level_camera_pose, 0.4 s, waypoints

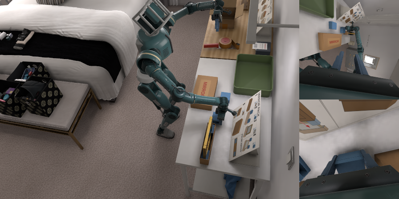R 244 1681 1054, -1 100 1, -34 0 -94, 69. L 286 1320 1624, -19 41 -89, -25 -90 -36, 34. Base. Camera 2491, -13 78 61, 99 17 0
R561920514499600501466500406069 L571830656481541411475410464034 B500500500

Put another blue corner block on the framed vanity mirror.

R561895512509600498475500403059
